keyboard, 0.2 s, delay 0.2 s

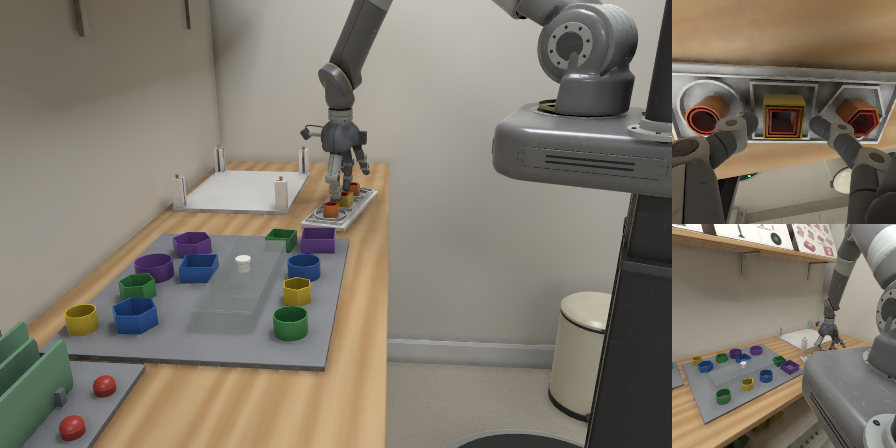R 11 411 1377, 1 100 6, 32 -6 95, 56, tips 0 -40 176, 30 124 158, 0 38 178, -30 123 158. Camera 472, 0 35 94, 100 1 0

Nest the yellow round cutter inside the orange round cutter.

> a23 r8 s33
